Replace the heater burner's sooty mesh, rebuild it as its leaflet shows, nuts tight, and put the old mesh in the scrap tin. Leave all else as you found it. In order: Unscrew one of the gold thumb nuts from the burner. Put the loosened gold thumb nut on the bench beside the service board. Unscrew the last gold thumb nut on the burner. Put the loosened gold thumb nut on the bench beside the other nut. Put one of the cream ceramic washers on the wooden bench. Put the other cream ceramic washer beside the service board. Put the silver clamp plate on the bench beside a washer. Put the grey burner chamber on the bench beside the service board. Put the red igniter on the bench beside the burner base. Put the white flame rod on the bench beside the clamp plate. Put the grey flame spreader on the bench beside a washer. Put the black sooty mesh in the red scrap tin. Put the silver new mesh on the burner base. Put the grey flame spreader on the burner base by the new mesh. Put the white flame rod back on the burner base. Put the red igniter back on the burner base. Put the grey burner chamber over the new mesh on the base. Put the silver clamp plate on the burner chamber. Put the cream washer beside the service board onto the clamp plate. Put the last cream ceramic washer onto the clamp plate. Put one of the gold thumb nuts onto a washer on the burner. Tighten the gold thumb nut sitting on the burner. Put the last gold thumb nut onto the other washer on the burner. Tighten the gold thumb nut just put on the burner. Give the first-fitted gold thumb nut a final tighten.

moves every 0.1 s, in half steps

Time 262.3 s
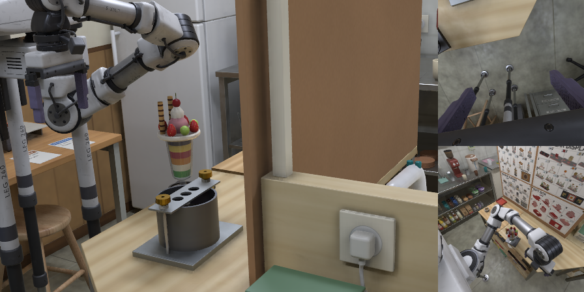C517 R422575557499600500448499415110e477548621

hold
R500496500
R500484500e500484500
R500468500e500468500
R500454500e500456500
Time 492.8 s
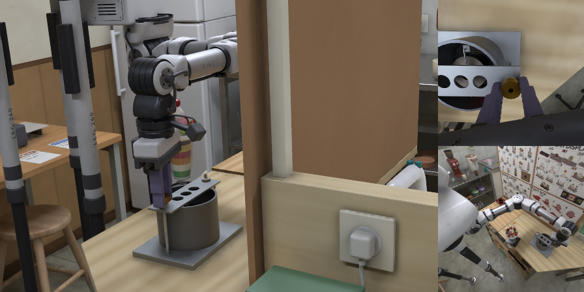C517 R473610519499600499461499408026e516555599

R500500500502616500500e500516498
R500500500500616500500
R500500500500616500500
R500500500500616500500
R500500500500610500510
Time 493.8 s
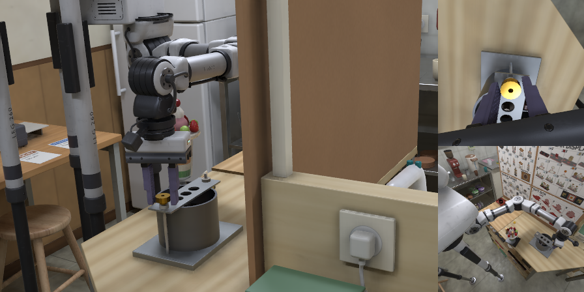C517 R473610519499600500401499517033e516558599

R500500500500412500500
R500500500500388500500
R500500500500384500500
R500500500500384500500
R500500500500384500500
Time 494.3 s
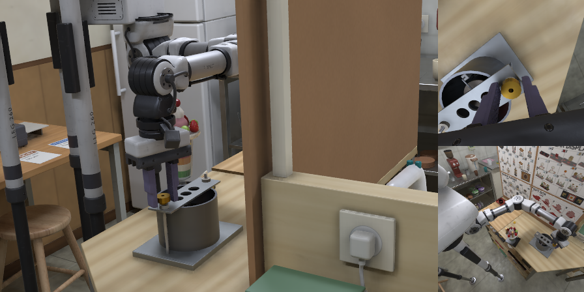C517 R473610519499600500427499432033e516556599

R500500500500382500500
R500500500500382500500
R500500500500384500500
R500500500500384500500
R500500500500384500500
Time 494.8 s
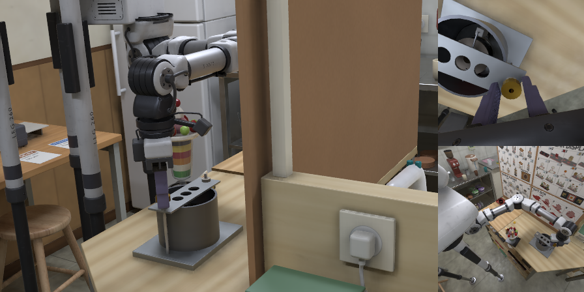C517 R473610520499600500523500403033e516554599

R500500500500384500500
R500500500500384500500
R500500500500384500500
R500500500500384500500
R500500500500384500500e500496502
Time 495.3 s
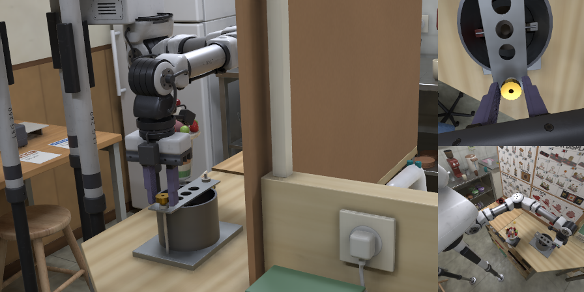C517 R473610519499600500595501470033e515551599

R500500500500384500500
R500500500500384498500
R500500500500384498500
R500500500500384500500
R502500500500382500500
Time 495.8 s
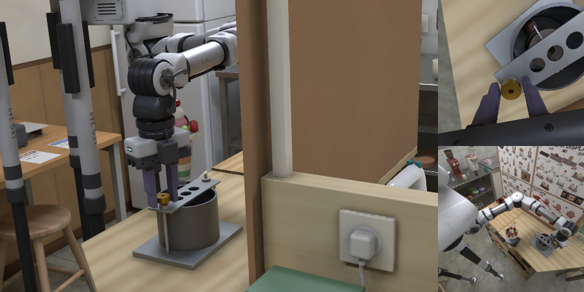C517 R473611520499600500574501567033e515549599

R502498500500382500500
R500500500500384500500
R498500500500384500500
R500500500500384500500
R500500500500392500467
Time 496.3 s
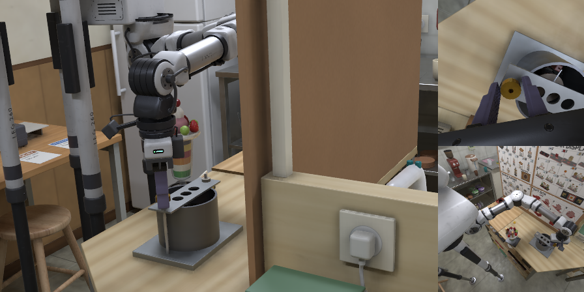C517 R473610519499600500478500598033e514545600

R500500500500428500500
R500500500500468500500
hold
hold
hold
hold
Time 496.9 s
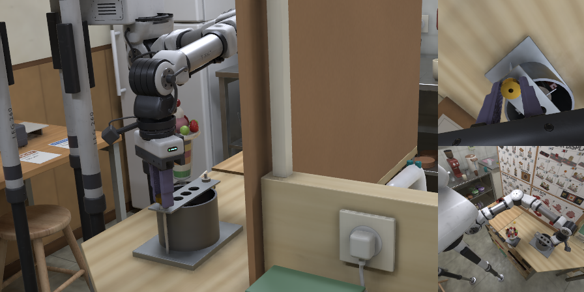C517 R473611519499600499448500585026e514543600

R500500500500546500500
R500500500500594500500
R500500500500616500500
R500500500500616500500
R500500500500616500500
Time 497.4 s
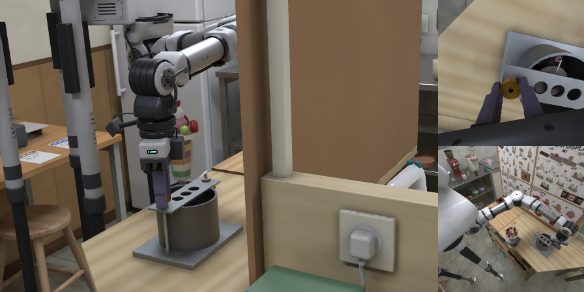C517 R473611519499600500518501598026e514546599

R500500502500616500500
R500500502500618500500
R500500502500618500500
R500500502500616500500
R500500502500616500500
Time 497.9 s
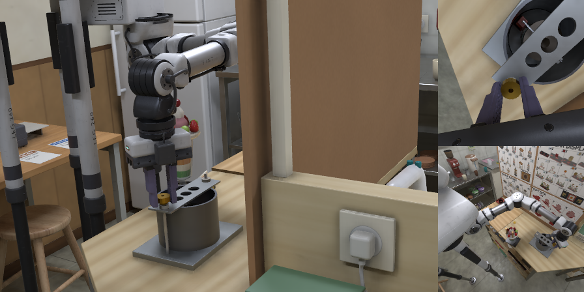C517 R473611519499600499594501533026e515550599

R500500502500618500500
R500500502500618500500
R500500502500616500500
R500500502500616500500
R500500502500616500500
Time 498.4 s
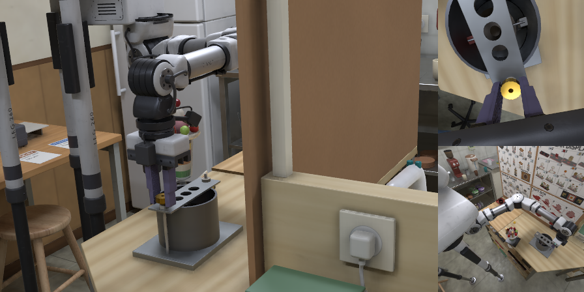C517 R473611519499600499576500435026e516553599

R500500502502616500500
R500500502502618500500e499516496
R502500502500618500500
R502500502500616500500
R502500502500616500500
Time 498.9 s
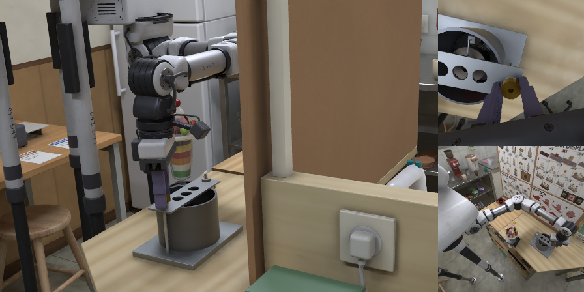C517 R473611519499600499482499402026e516556599

R500500500500618500500
R500500500502618500500
R500500500500616500500
R502500500500616500500
R502500500500616500500
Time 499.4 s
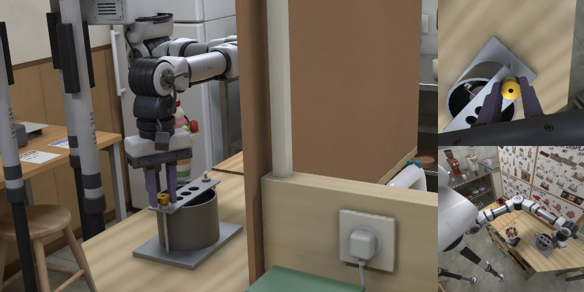C517 R473611520499600499406498467026e516557599

R500500500500610500510
R500500500500570500507
R500500500500528500500
hold
R500500500500492500500
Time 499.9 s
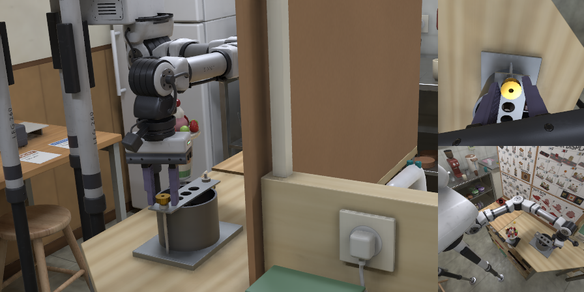C517 R473611520499600499402499519033e516558599

R500500500500454500500
R500500500500412500500
R500500500500388500500e500500500
R500500500500384500500
R500500500500384500500
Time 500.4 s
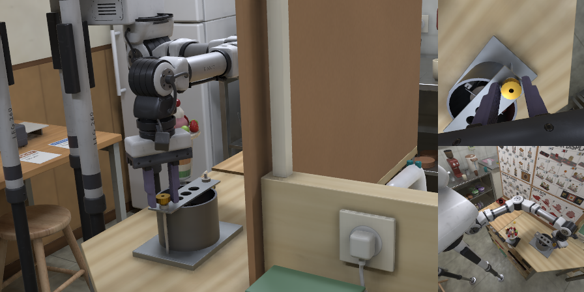C517 R473611520499600499414499448033e516558599

R500500500500384500500
R500500500500382500500
R500500500500382500500
R500500500500384500500
R500500500500384500500
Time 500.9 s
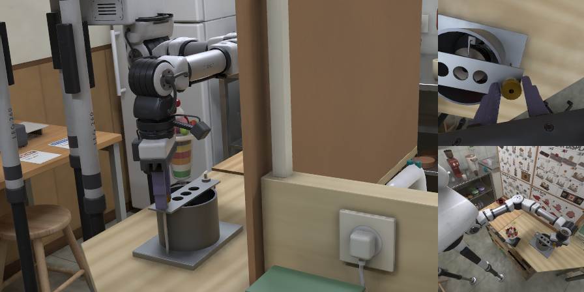C517 R473611519499600500502500400033e516555599

R500500500500384500500
R500500500500384500500
R500500500500384500500
R500498500500384500500
R500498500500384500500
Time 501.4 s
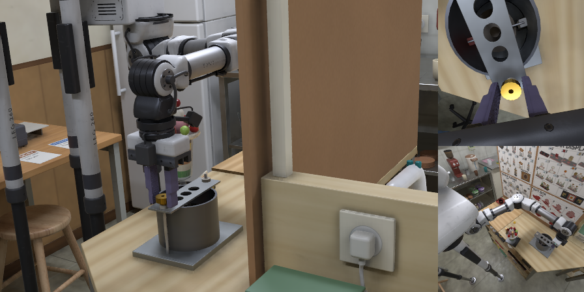C517 R473611519499600500587501451033e516553599

R500500500500384500500
R500502500500384500500
R500500500500384498500
R500500500500384498500
R500500500500384500500
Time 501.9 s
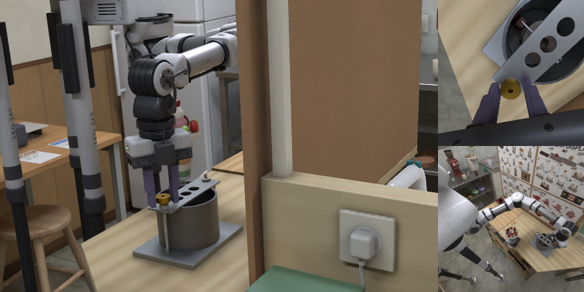C517 R473611519499600500586501551033e515549599

R500500500500382500500
R500498500500382500500
R500500500500384500500
R500500500500384500500
R500500500500384498500e496490499
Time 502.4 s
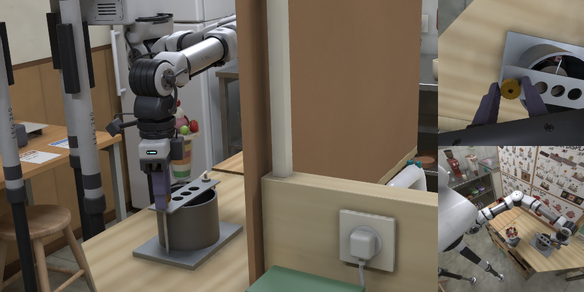C517 R473611519499600500499500600033e514545599

R500498500500392500467
R500500500500428500500
R500500500500468500500
hold
hold
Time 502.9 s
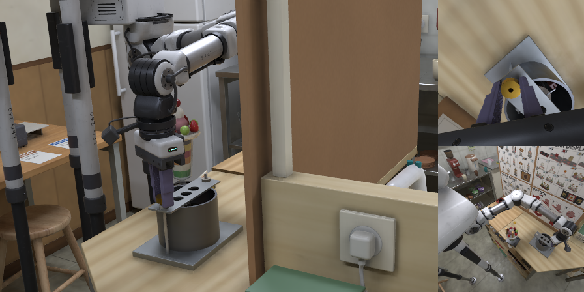C517 R473611519499600500448500585025e514544600

hold
hold
R500502500500546500500
R500502500500594500500
R500502500500616500500
R498502500500616500500
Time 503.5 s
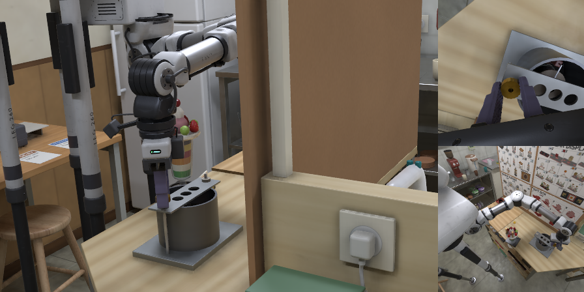C517 R473611519499600500508500600025e514546599

R498502500500618500500
R500502502500618500500
R500502502500618502500
R500502502502616502500
R500502502502616500500
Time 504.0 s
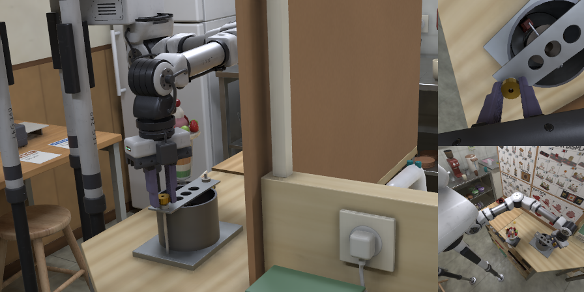C517 R473611519499600499590501543024e515550599

R500502502500616500500
R500502502500616500500
R500502502502618500500
R500502502502618500500
R500502502502616500500
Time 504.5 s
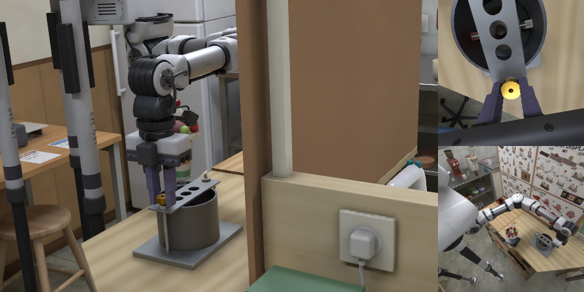C517 R473611519499600499582501443024e516553599

R500502502502616500500
R500502502502616500500
R500502502502618500500
R500502502502618500500
R500502502502616500500
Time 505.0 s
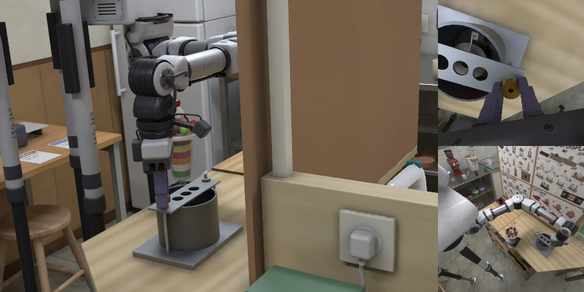C517 R473611519499600499492499400024e516555599

R500502502502616500500e499518496
R500502502502616500500
R500502502500618500500
R500502500500618500500
R500502500502616500500
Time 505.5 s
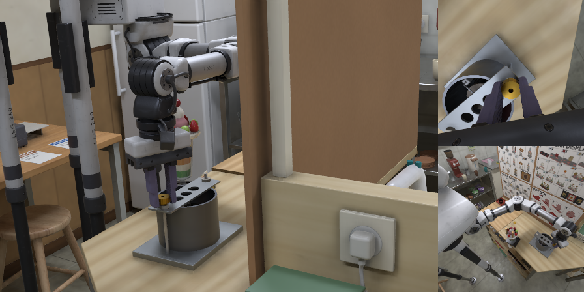C517 R473611519499600499410498457024e516558599

R500502500500616500500
R500502500500610500500
R500502502500570500500
R500502500500528500500
hold
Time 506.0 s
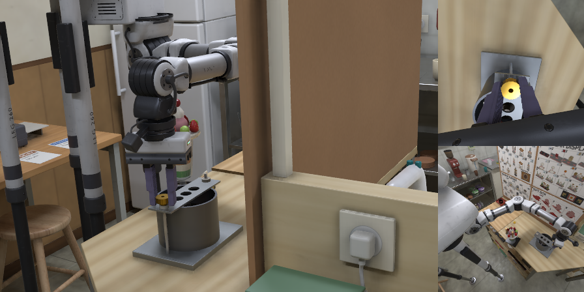C517 R473611519499600499402499519024e516558599

hold
R500502500500498500510
R500502500500498500509
hold
hold
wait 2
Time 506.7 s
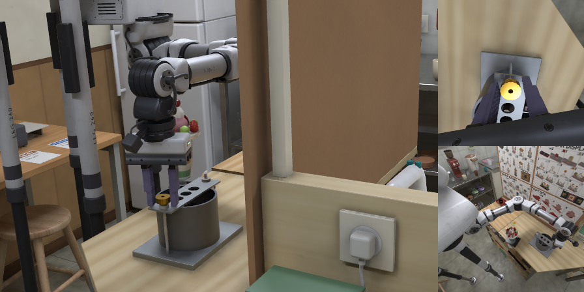C517 R473611519499600499402499518033e516559599

R500498500500492500500
R500498500500454500500
R500500500500412500500
R500500500500388500500
R500500500500384500500
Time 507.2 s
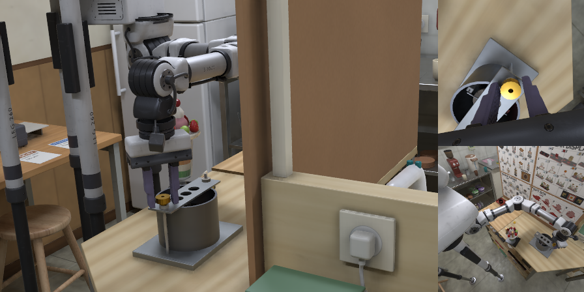C517 R473611519499600499406499467033e516558599

R500500500500384500500
R500500500500382500500
R500500500500382500500
R500500500500384500500
R500500500500384500500
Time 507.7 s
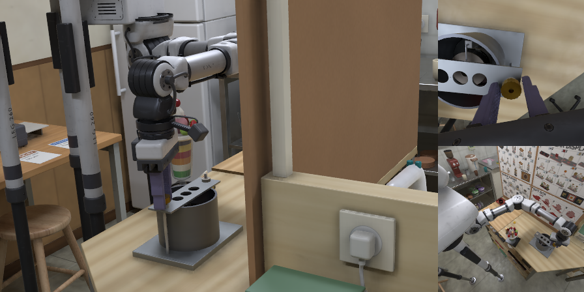C517 R473611519499600500492499400033e516556599

R500500500500384500500
R500500500500382500500
R500500500500382500500e500500500
R500500500500384500500
R500500500500384500500
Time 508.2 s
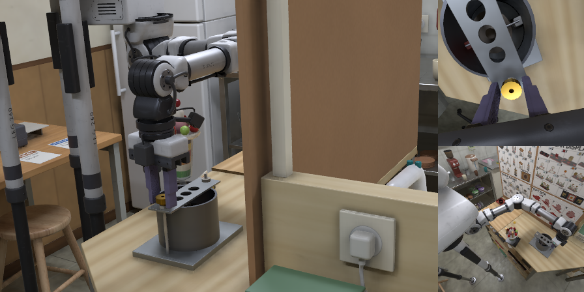C517 R473611519499600500582501443033e516554599

R502500500500384500500
R500500500500384500500
R500500500500382498500
R500500500500382498500
R500500500500384500500
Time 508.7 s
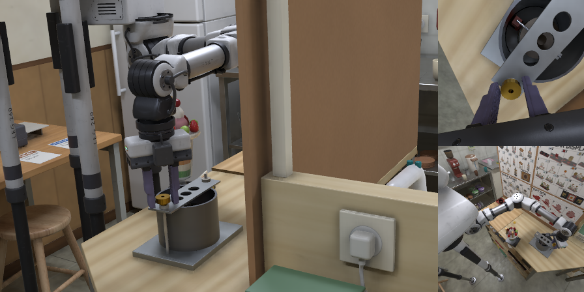C517 R473611519499600500590501543033e515551599

R500500502500384500500
R502500500500384500500
R500500500500384500500
R500500500500382500500
R500500500500382498500
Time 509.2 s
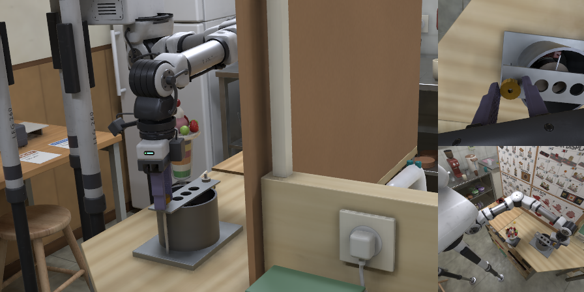C517 R473611520499600500508500600033e515548599

R500498500500384498500
R498498500500392500500
R500500500500430500500
R500500500500472500500
hold
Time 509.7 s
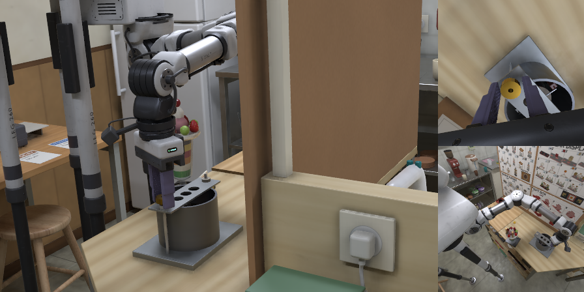C517 R473611519499600500448500585033e514545599

R500500500500500500467
hold
hold
hold
hold
hold
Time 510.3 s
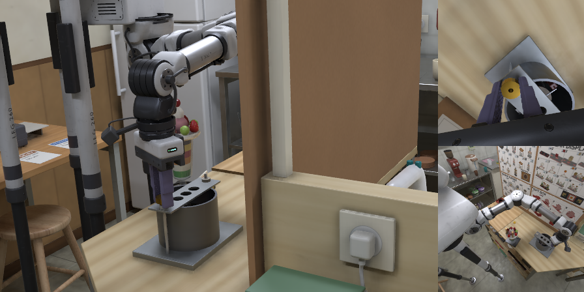C517 R473611519499600500448500585024e514545599

R500500500500508500500
R500500500500544500500
R500500500500582500500
R500500500500602500500
R500500500500606500500
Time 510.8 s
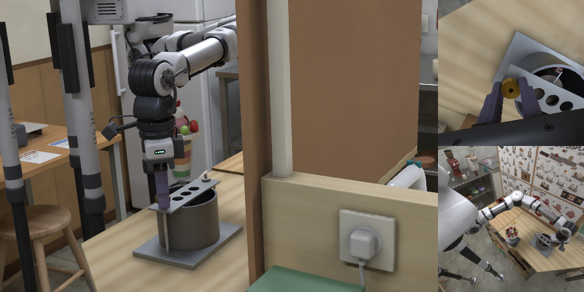C517 R473611519499600500494500600024e514546599

R500500500500606500500
R500500502500606500500
R500500502500608500500
R500500502502608500500
R500500502502606500500
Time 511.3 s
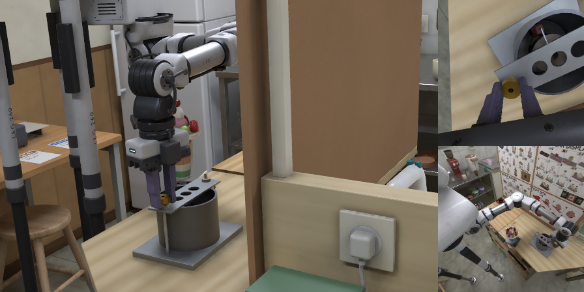C517 R473611519499600499578501562024e515550599

R500500502502606500500
R500500502502608500500
R500500502502608500500
R500500502502606500500
R500500502502606500500
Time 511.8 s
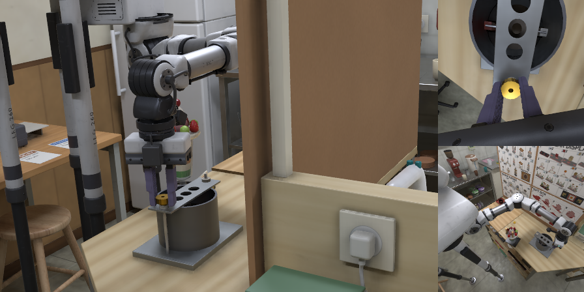C517 R473611519499600499596501472024e516552599

R500500502502608500500
R500500502502608500500
R500500502502606500500
R500500502502606500500
R500500502502608500500e500514498
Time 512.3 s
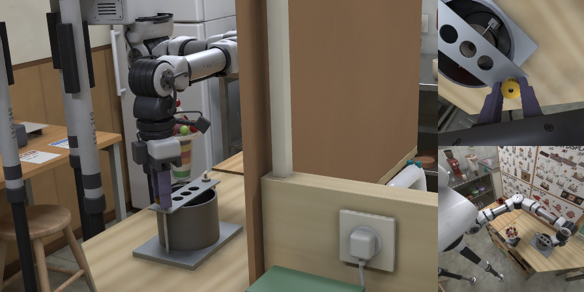C517 R473611519498600499532500405024e516555599

R502500502502600500500
R502500502500564500500
R502500502500526500500
hold
hold
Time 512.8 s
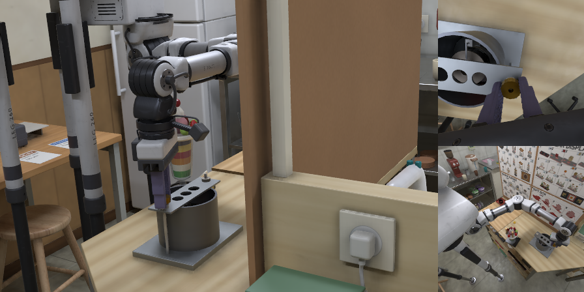C517 R473611519498600499484499401024e516556599

R500500500500498500511
hold
hold
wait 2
R500500500
R500500500500494500500
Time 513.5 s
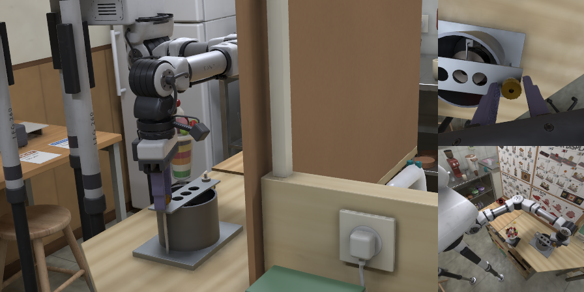C517 R473611519498600499485499401035e516556599

R500500500500462500500
R500500500500428500500
R500500500500410500500
R500498500500412500500
R500482500500444500500
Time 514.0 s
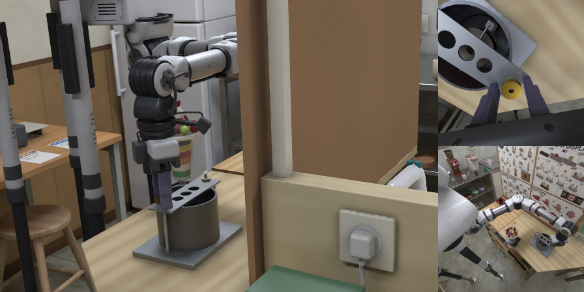C517 R473611520499600499542500409035e516555599

R500464502500478500504
R503446506500492500500
R511440516500492500500
R526458540500480500500
R540482564500470500500
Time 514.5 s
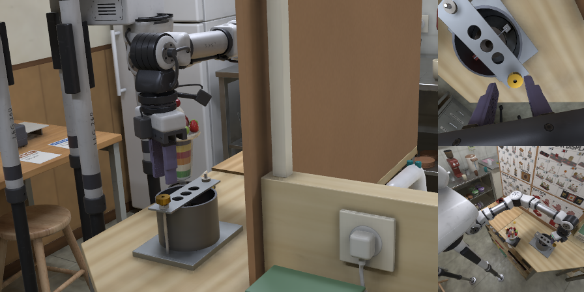C517 R475599523499600499556500417039e519548603

R548498574502462500500
R549500576502460500500
R547500577500460500500
R547500577500462500500
R547500577502462502500
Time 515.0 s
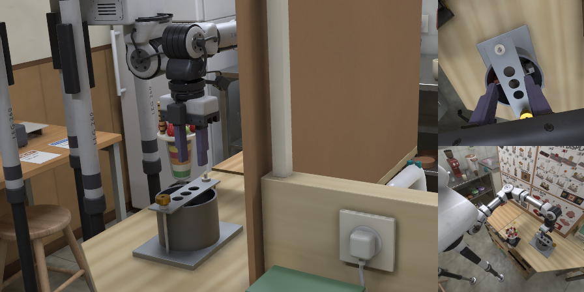C517 R488599543499600499581500442039e532546622

R547500577502462502500e539500578
R547500577500462500500
R549500576500462500500
R549498576502462500500
R547498577502462502500
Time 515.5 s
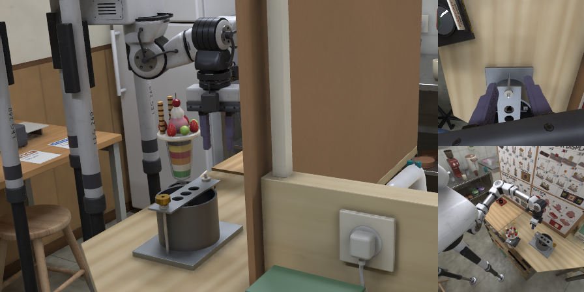C517 R500599563499600499596501473039e541544644

R547500577502460500500
R549500576500460500500
R549500576500462500500
R547504577502462502500
R547516577502462500500
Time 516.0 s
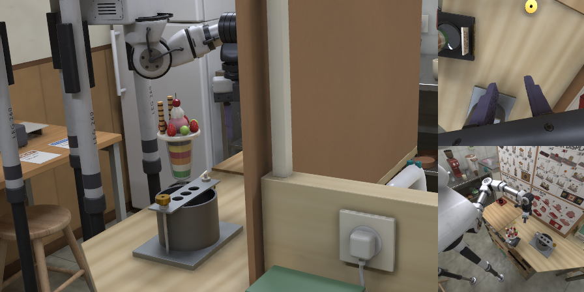C517 R512599583499600499600501508039e543543668

R547530577502462500500
R546550575500462500500e492526589
R544564571500464500500e491536583
R541572568502466500500
R538572562502470500500
